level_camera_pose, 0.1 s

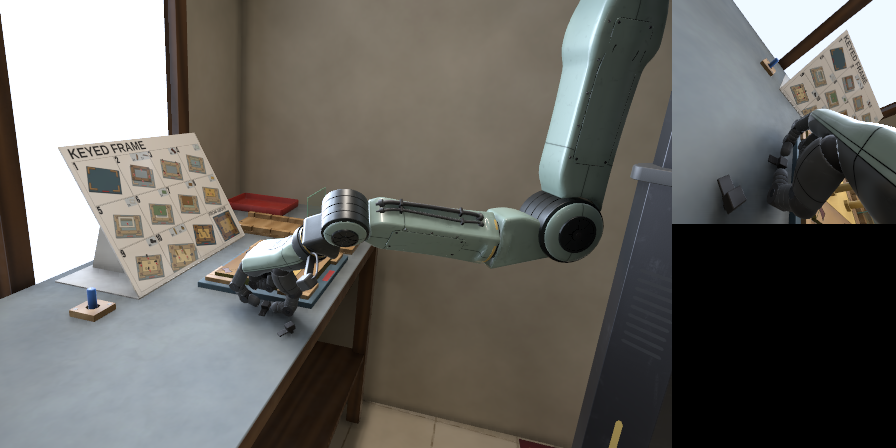R -101 380 742, -2 94 33, -92 -15 36, 12, tips 24 33 129, 29 75 131, 8 53 80, -13 50 72. Base. Camera 374, 2 28 96, 100 -7 0
R475595436498594533408485536012t500500500i500500500m500500500r500500500 B500500500

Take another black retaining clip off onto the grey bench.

R475595435497594533408485536015t498499500i497505500m500499508r500499506
